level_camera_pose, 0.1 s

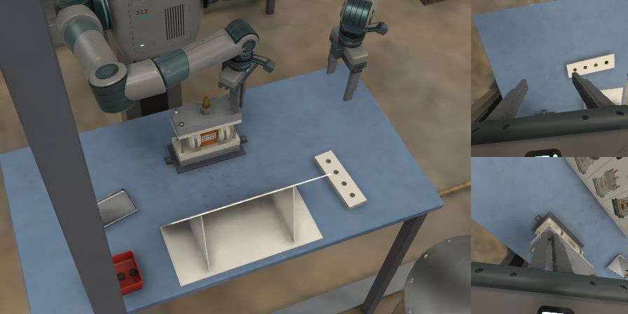R 50 1331 1158, 0 100 0, -54 0 -84, 12. L 343 1301 1224, 0 100 0, 36 0 -93, 98. Base. Camera 2420, 3 81 59, 100 -3 0
R513833539500600500446500416012 L586825556500600500536500407098 B500500500

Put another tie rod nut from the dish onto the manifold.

R513834539500600500446500416007
